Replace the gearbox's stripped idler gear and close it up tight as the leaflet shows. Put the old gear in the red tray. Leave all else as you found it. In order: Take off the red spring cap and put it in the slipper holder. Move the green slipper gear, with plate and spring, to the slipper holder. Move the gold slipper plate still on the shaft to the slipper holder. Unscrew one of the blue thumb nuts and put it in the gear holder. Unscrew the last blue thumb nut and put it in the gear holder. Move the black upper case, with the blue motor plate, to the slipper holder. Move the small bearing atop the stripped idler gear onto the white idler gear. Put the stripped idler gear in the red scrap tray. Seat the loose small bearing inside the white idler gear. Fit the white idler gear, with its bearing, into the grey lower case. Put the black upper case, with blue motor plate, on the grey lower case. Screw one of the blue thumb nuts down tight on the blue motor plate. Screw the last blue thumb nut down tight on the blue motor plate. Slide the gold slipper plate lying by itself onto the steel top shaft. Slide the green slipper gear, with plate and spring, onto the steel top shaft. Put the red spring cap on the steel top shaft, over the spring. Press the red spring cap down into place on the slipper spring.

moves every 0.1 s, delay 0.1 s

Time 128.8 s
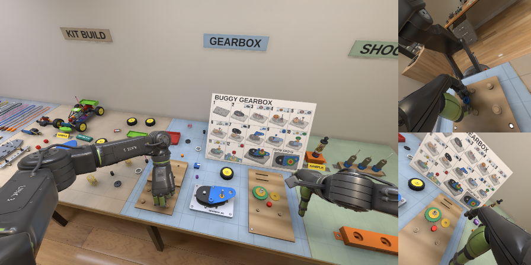C541 R580629325501600500521500598096t515487623i524605624m506606625r490540566l479539559e629554253 L465652333500600500489500599020t515469624i524434625m506435625r490457556l478458551e414583311

hold
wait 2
L500496499
L500492499
L500489500t500502500i500502500r500501502l500501501
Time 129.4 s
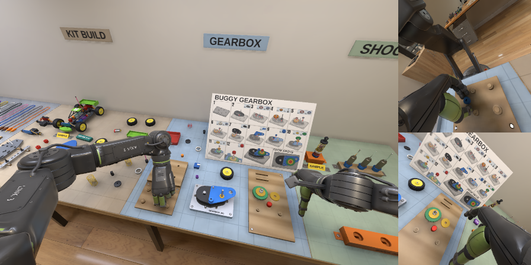C541 R580629325501600500521500598096t515487623i524605624m506606625r490540566l479539559e629554253 L466651333500600500489500599022t515471624i524433625m506435625r490457556l478458551e414582311

L499488499500502500500i500501500m500499500r500500504l501502505
L499486499500510500500r500501503l501503505
L500484499501521500500r500502506l500501504
L502482499501535500500l500500503e515483512
